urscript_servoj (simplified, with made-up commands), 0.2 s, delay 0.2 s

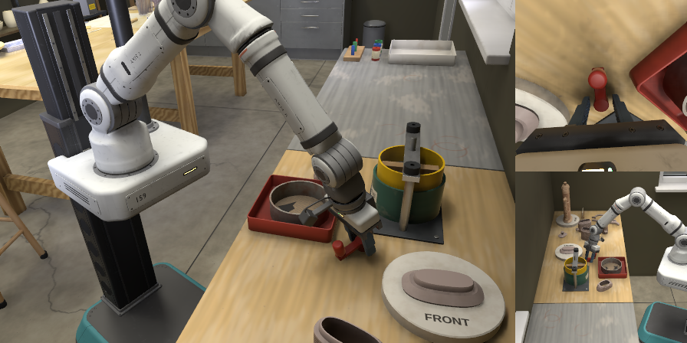R joints -10 47 95 31 32 95, 655 163 19, 12 30 -95, -93 36 0, 41. Torso joints 481. Base. Camera 960 -452 594, -60 62 -51, 75 66 -6
servoj([-0.1675, 0.8143, 1.6594, 0.5444, 0.5591, 1.6582])
rq_move(160)
set_torso([0.481])
set_base([0.000, 0.000, 0.0000])

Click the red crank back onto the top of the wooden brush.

servoj([-0.1690, 0.8191, 1.6582, 0.5470, 0.5558, 1.6563])
rq_move(253)
